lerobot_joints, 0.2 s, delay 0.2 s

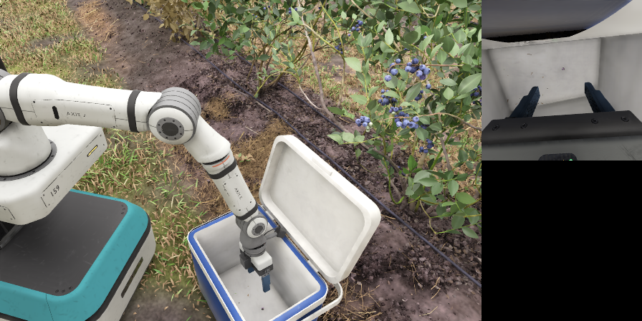R joints -10 88 71 -35 17 -1, 653 70 170, 15 -14 -98, 69 -70 21, 77. Torso joints 171. Camera 741 -485 1119, -19 74 -65, 97 25 0
{"j1.pos": -10.3, "j2.pos": 87.6, "j3.pos": 71.4, "j4.pos": -35.0, "j5.pos": 16.8, "j6.pos": -1.1, "grip.pos": 70, "t1.pos": 171.4}

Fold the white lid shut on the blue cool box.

{"j1.pos": -13.1, "j2.pos": 71.8, "j3.pos": 87.3, "j4.pos": -38.2, "j5.pos": 19.3, "j6.pos": 2.7, "grip.pos": 70, "t1.pos": 171.4}
